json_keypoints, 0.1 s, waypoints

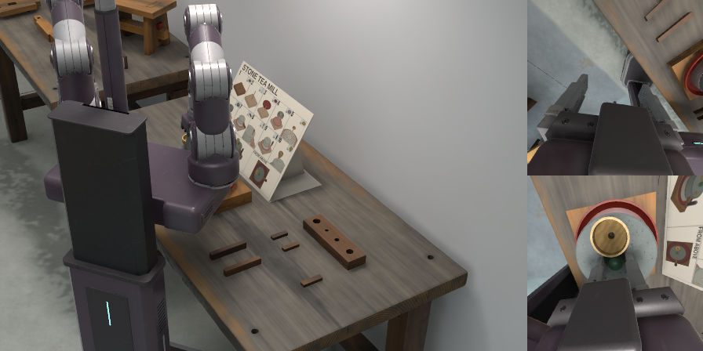R 322 -19 171, 11 14 -98, 79 -61 0, 37. L 302 358 244, 0 0 -100, 0 -100 0, 94. Base. Camera -1483 -906 1395, 78 29 -55, 36 -93 0
{"right": {"points": [309.2, -35.5, 289.5, 299.8, -1.3, 171.4, 344.8, -36.1, 171.4]}, "left": {"points": [301.9, 358.3, 363.8, 301.3, 301.2, 243.8, 301.8, 415.2, 243.7]}, "base": [0.0, 0.0, 0.000]}

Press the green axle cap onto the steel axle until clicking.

{"right": {"points": [309.2, -37.2, 299.6, 300.6, -2.3, 181.6, 345.6, -37.0, 181.8]}, "left": {"points": [301.6, 358.3, 363.8, 301.1, 301.3, 243.8, 301.6, 415.3, 243.8]}, "base": [0.4, -0.1, 0.001]}
